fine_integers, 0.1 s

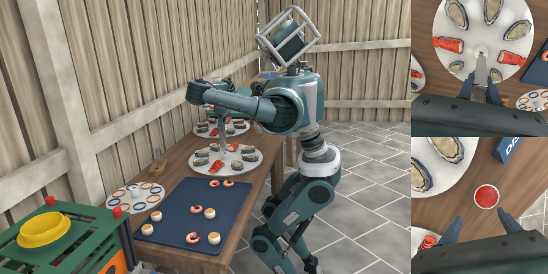R 276 -377 869, 1 1 -100, -70 -71 -2, 78. L 369 -2 960, 21 -1 -98, 3 100 0, 26. Base. Camera -142 1332 1446, 39 -85 -35, -92 -38 -10
27572,-37728,86880,-28900,11888,-16,7800,36930,-173,95980,472,29324,-44,2583,0,0,0

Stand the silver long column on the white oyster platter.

27558,-37734,86877,-28899,11890,-16,7800,36930,-172,95880,468,29322,-45,49,0,-2,0
